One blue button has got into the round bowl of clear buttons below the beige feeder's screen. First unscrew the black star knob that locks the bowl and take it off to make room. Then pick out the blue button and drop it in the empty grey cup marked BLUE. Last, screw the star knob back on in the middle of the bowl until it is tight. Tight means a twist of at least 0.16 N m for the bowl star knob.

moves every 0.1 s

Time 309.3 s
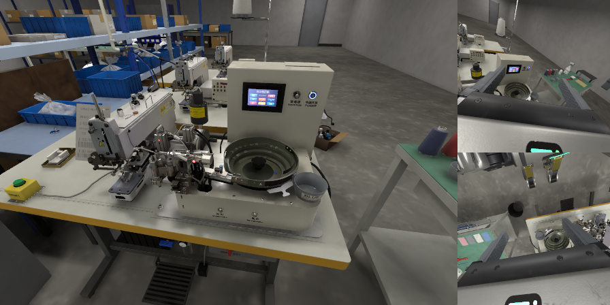C534 R539488275500600500401500515110e587468234 L463484309570507571572490431110e395542291

hold
R502508504504505500500e508504499
R505521511510513501500e520510499
R507533519516521503500e531517500
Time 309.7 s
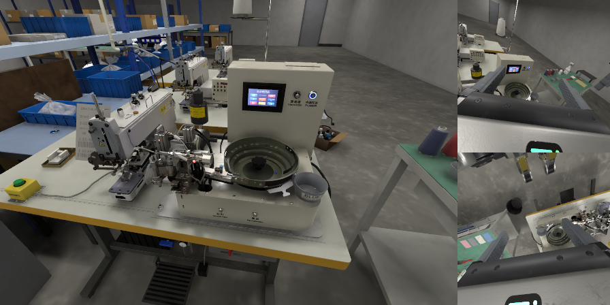C534 R541494279499600510404497528110e591469233 L463484309570507571572490431110e395542291

R509541527522528506500e536523503
R508541533525530509500e537528508
R507536537527529511500e532529513
R504529541527528514500e526528517
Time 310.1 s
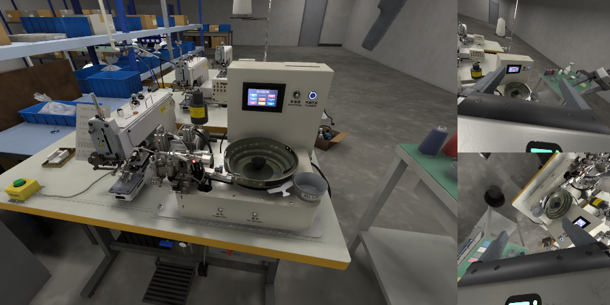C534 R544511293499588547426467559110e606481237 L463484309570507571572490431110e395542291

R501522543527526517500e519524516
R498519545524526520500e509515514
R495519546518526523500e499506516
R492526543510526524500e492502522
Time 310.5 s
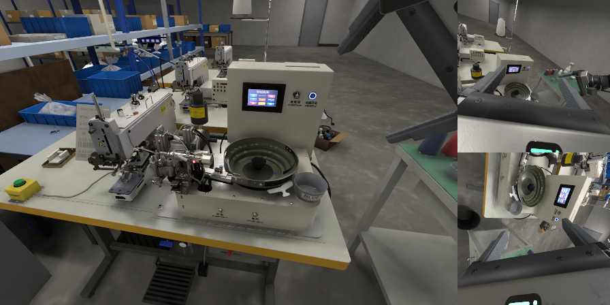C534 R543519310498571571462434565110e610488244 L463484309570507571572490431110e395542291

R490537537503525525500e488503527
R489546531499524525500e487506531
R489549526498524525460e487509533
R489550523498525526500e487512533
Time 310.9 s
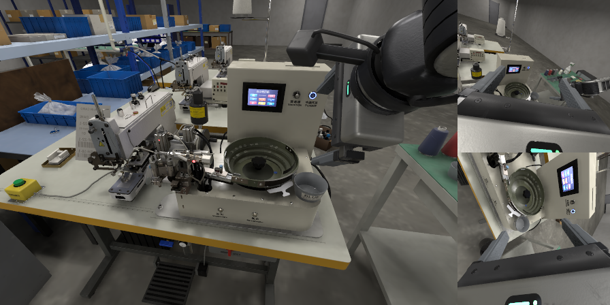C534 R537540325498569572520430568093e605490257 L463484309570507571572490431110e395542291

R488550522497526527500
R487545528497527526500
R485538536497528525500
R487531543498528522500
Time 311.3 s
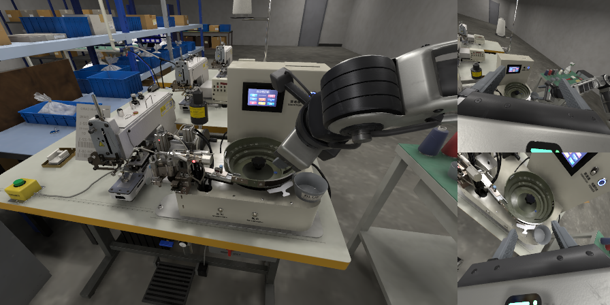C534 R532556336499572570564447556070e597499273 L463484309570507571572490431110e395542291

R492526548499530519500e469520533
R496524549499533516500
R496523548497535515500
R495524542495536516500
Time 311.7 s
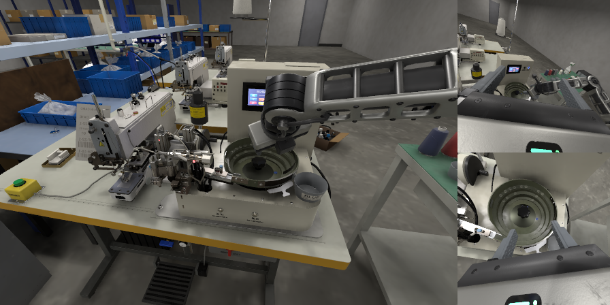C534 R528568359514577563595472512070e583508286 L463484309570507572572490431110e395542291

R493525535493537516500
R491523527492536516500
R489519520493535515500
R489516514494533514500
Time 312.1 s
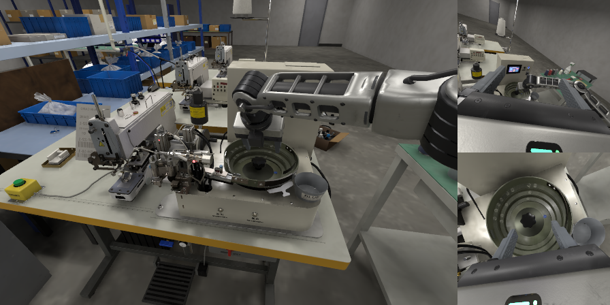C534 R524578370524587543592494462070e563520294 L463484309569507572572490431110e395542291

R489512509494528512500
R492507505496519508500
R497503501499509503500
R500500500500502501500
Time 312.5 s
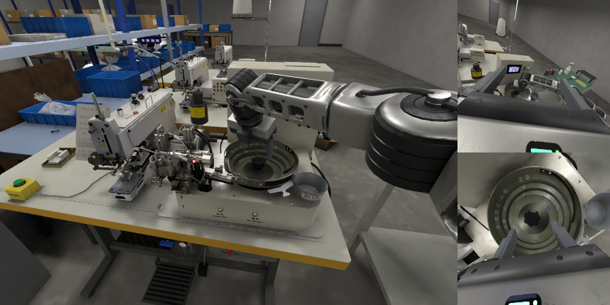C534 R521581372524591533581500442070e550526295 L463484309570507571572490431110e395542291

hold
hold
R501510504502500499492
R503520508503500497500
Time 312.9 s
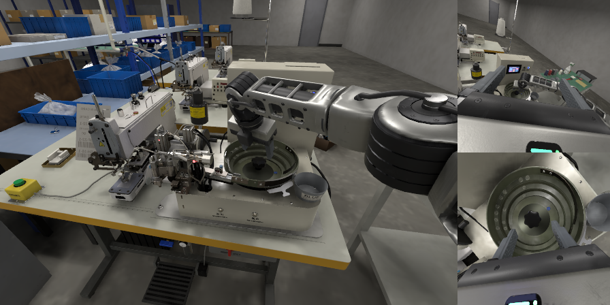C534 R522584373524591534581500442062e550527295 L463484309570507571572490431110e395542291

R505529511503500497500
R506532513504500498500
R506527511503500498500
R504517508
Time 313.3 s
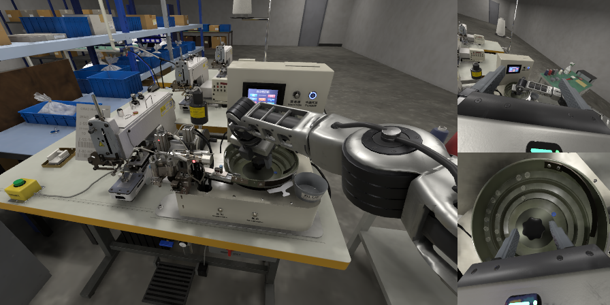C534 R524596378528588538581500442062e545536295 L463484309570507571572490431110e395542291

R502507504
R501502501
hold
R500500500500500500460
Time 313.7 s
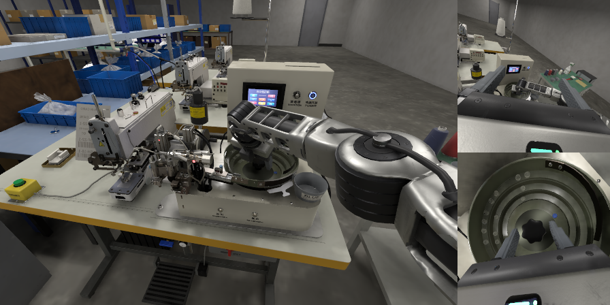C534 R524597378528588538581500442062e544538295 L463484309570507571572490431110e395542291

R500500500500500500460
R500500500500500500460
R500500500500500500490
R500500500500500500490
R500500500500500500490
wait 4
R500500501500485500500
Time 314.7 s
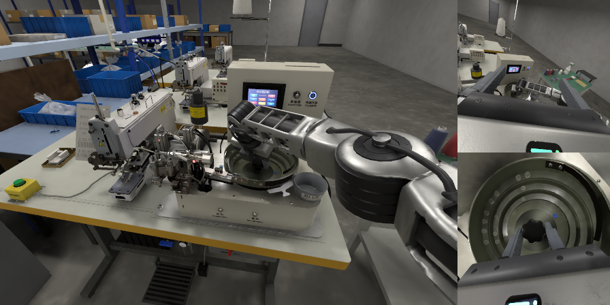C534 R524597378527588539583500444044e544538295 L463484309570507571572490431110e395542291

R499500501500471500500
R499500501500463500500
R498500501500457500500
R498500500499452500500
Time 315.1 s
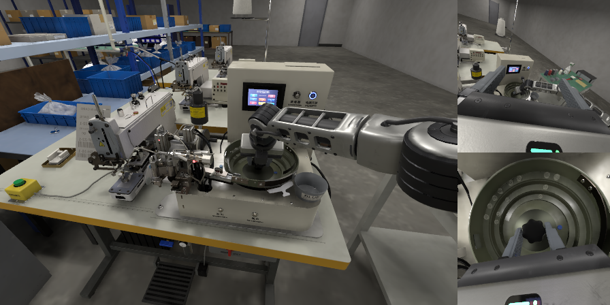C534 R524597379501588547600500498044e563534296 L463484309570507571572490431110e395542291

R498500500500452500500
R498500500500455500500
R498500500500458500500
R499500499500460500500
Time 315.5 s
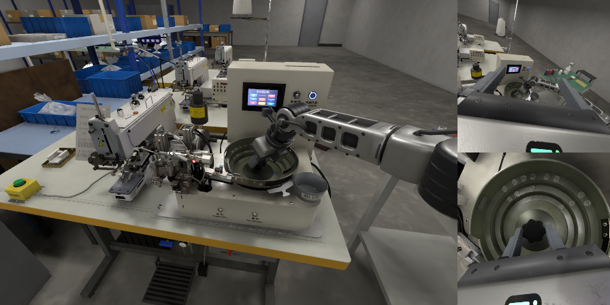C534 R523597378472588537580500560044e572539294 L463484309570507571572490431110e395542291

R499500499500463500500
R499500499500471500500
R499500499500480500514
R500500500500490500500
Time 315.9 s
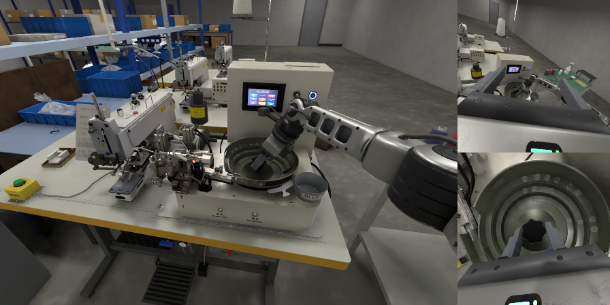C534 R523596378460588525553500585046e565542295 L463484309570507571572490431110e395542291

R500500500
hold
R500500500500503500500
R501500501500515499500
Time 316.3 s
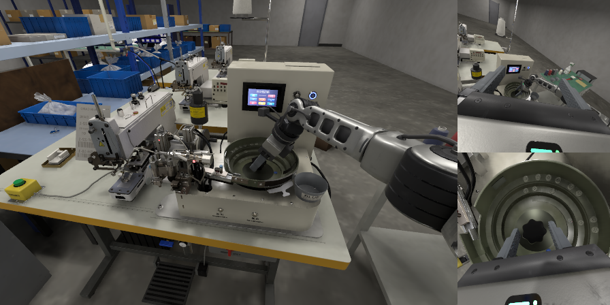C534 R523597378461588525555500584058e564542295 L463484309570507571572490431110e395542291

R501500501500528500500
R501500501501534500500
R501500501500537500500
R501500501500539501500
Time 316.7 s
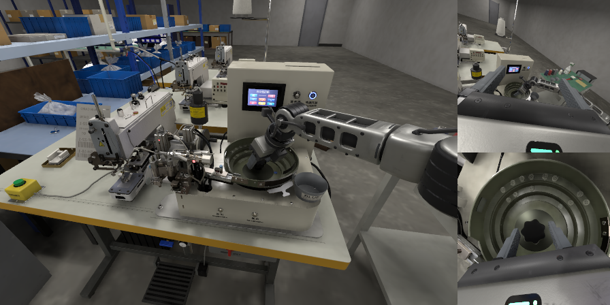C534 R524597379479588542589500546058e572538294 L463484309570507571572490431110e395542291

R501500500500542501500
R501500500500546500500
R501499500500549500500
R502500500500551500500
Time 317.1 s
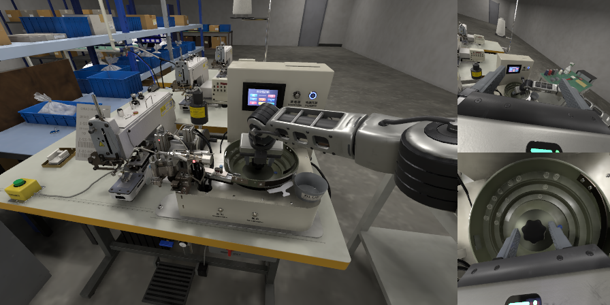C534 R524597379510588546598500478058e562534296 L463484309570507571572490431110e395542291

R502500500500544500500
R500500499500530500500
R501500498500517500460
R501500499500507500460
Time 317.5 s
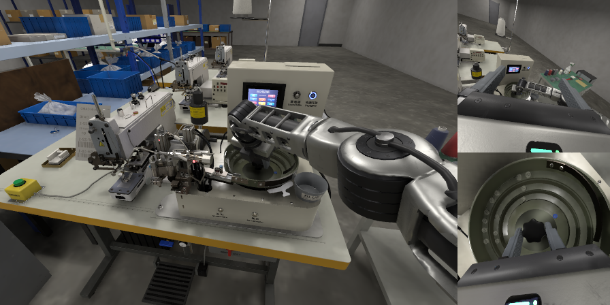C534 R524597378527588538581500442044e545537295 L463484309570507571572490431110e395542291

R500500500500502500460
R500500500500500500490
R500500501500492500490
R499500501500479500490
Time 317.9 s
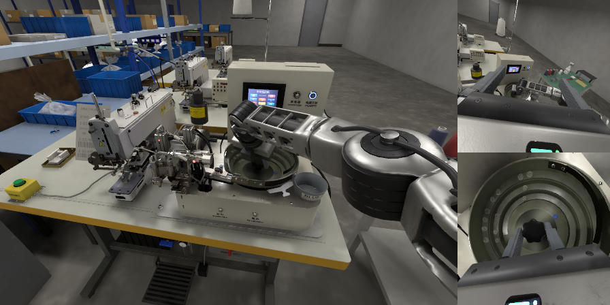C534 R524597378524588540586500449044e546537295 L463484309570507571572490431110e395542291

R499500501500469500500
R499500501500462500500
R498500501500455500500
R498500500500452500500
